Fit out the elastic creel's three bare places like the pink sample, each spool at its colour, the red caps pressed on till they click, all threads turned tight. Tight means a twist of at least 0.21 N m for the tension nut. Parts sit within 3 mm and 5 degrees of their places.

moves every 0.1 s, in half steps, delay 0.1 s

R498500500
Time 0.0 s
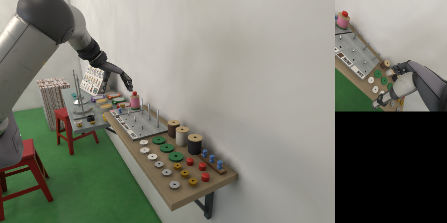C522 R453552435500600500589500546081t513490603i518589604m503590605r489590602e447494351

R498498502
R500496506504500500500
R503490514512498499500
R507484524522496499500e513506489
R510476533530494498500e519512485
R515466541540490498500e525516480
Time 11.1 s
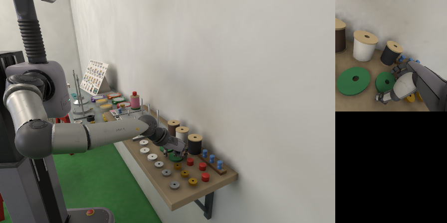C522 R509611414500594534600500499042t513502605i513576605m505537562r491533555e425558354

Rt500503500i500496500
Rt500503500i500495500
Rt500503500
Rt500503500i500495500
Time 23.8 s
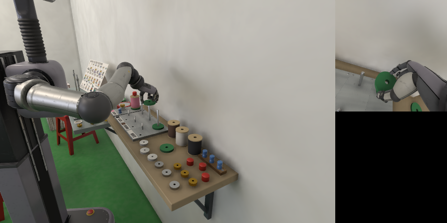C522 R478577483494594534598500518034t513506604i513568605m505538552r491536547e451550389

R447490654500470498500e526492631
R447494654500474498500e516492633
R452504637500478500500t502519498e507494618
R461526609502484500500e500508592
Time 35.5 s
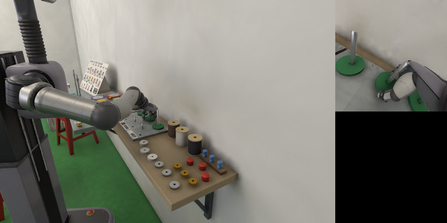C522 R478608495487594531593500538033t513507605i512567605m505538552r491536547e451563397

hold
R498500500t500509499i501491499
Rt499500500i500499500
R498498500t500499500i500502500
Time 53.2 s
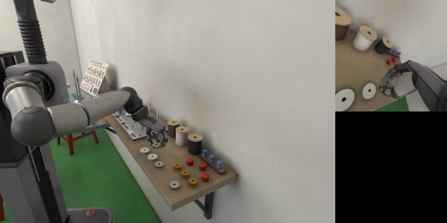C522 R490596414500600500597500477024t512519605i520555605m506556605r491535547e427550355

R432490659500464500500t501513497i499494498e573504572
R432490659502462500500t501515496i499493498m499492497e573504586
R432490657502460500500e570504592
R430490657500460500500t501516496e568504602
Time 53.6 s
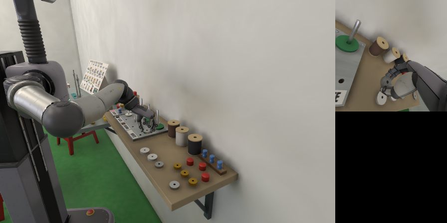C522 R479594439500600500600500496023t512519605i520555605m506556605r491536547e439550366

R432490657500460500500e565500614
R432490659500462500500e558500627
R432490659500462500500e548502635
R430488659502464500500
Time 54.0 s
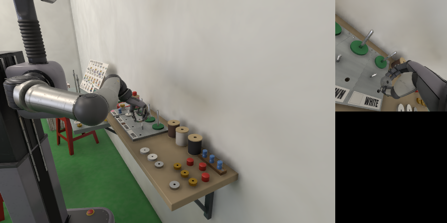C522 R468593464500600500598500519023t512520604i520555605m505556605r491536547e449550384

R430490657500464500500
R432490657500468500500e515494645
R431490655500470500500e501500648
R437504640502476502500
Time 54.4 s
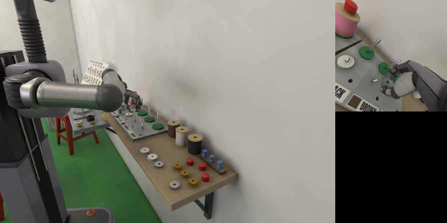C522 R455591493500600499592500540023t512520604i520555605m505556605r491536547e454549413

R449524611502480500500
R465538574
R480534539502492500500
R493524516
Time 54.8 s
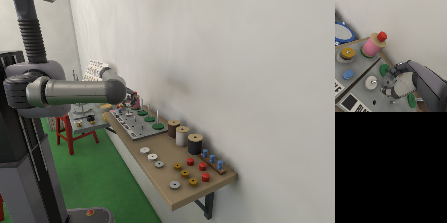C522 R448594509500600500587500548023t512520604i520555605m505556605r491536547e453551426

R498514504t501510498i499495499m500494498
hold
hold
R498500500
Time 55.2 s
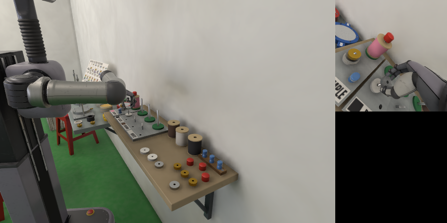C522 R447597511500600500587500550024t512519605i520555605m505556605r491536547e452552427

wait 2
R498502500498500496500
R498504500496500494500
R498508500
R498514502
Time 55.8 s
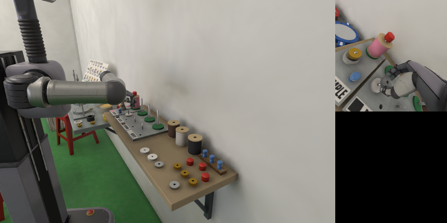C522 R447598511501600500587499550024t513519605i520555605m505556605r491536547e452552428

R498530500e498522500
R498546500e498528498
R498542500
R498528500
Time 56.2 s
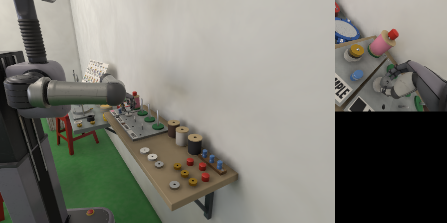C522 R447603511502600499587499550024t513519605i520555605m505556605r491536547e451555429

hold
hold
R500500500
hold
hold
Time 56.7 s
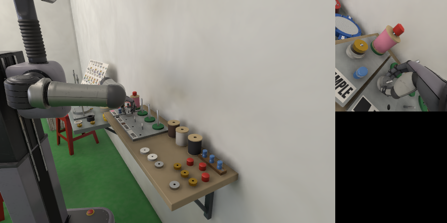C522 R447606511502600499587499550024t513519605i520555605m505556605r491536547e451556429

hold
hold
R500502500
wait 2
R500500500t500508499i499496499m500495499
Rt500503500i500499500m500498500
R500498500t500499500i500501500m500501500
R500494500t500498500i500502500m500502500
R500478498t500497500i500504500m500504500
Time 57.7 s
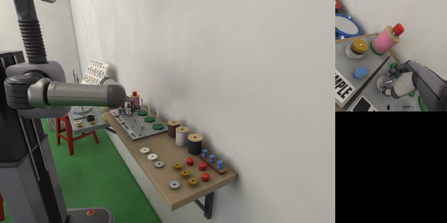C522 R447606511502600499587499550026t512517605i520556606m505557606r491536547e451556428

R505460490500502500500t500496500i500505500m500505500
R521448457500506500500t500494500i500510500m500508500r500499504
R543450419500508500500t500497500i500508500r500498505e517478415
R563464384502512500500r500498506e515488379
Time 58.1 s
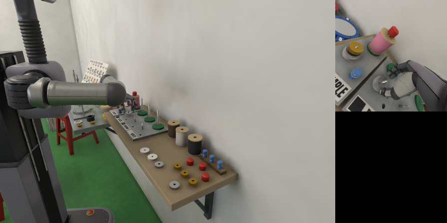C522 R448601509502600498587499549035t512514605i520561606m505562606r492536547e452553427

R574482361500514500500r500499505e507494353
R579496351500516500500e494492344
R579502347500518500500r500500502e480492341
R581504347500520502500e466494346
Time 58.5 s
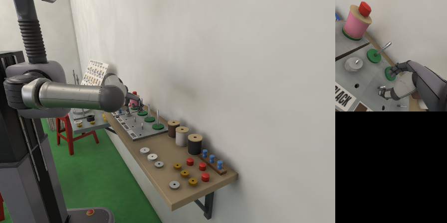C522 R459597489502600499590498543041t512512605i520566606m505566606r492534554e454551405

R581504349500520502500r500500501e453498353
R581504349500520502500e444494365
R581504349500522500500e436496378
R579504349500522500500e431496388
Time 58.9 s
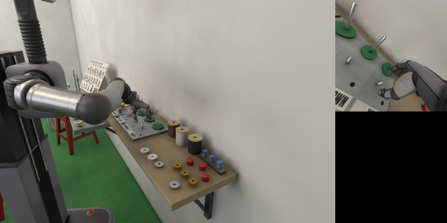C522 R474598462501600500595499531041t512512605i520566606m505566606r492534555e446550376

R581502349500522500500e430498404
R581502349500522500500
R581504349500522500500
R581504349500522500500
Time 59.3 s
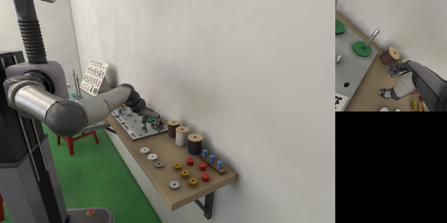C522 R486598440501600500598499521041t512512605i520566606m505566606r492534555e437550364

R581504349500520500500
R581502349500518500500e456502465
R581502349500518500500
R579506351500516500500
